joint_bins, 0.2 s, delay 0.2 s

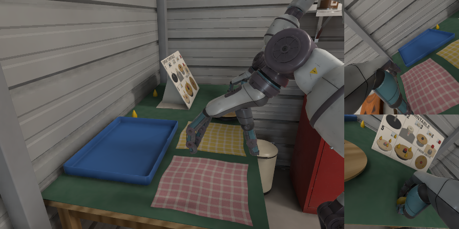R joints 37 107 -75 119 5 -30 115, 369 -662 840, 0 -1 -100, 86 -51 0, 20, tips 21 38 153, 30 79 154, 6 79 154. L joints 49 43 -35 128 35 -90 39, 609 158 997, 0 1 -100, -98 21 0, 119, tips 22 14 152, 30 -130 154, 6 -130 154. Torso joints 516. Base. Camera 716 654 1290, 3 -92 -38, -100 -2 -3

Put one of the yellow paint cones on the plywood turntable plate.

123 133 141 135 144 126 116 11 128 128 128 128 128 128 128 128 128 128 128 128 128 128 128 128 255 128 128 128 128 128 128 128 128 128 128 128 128 128
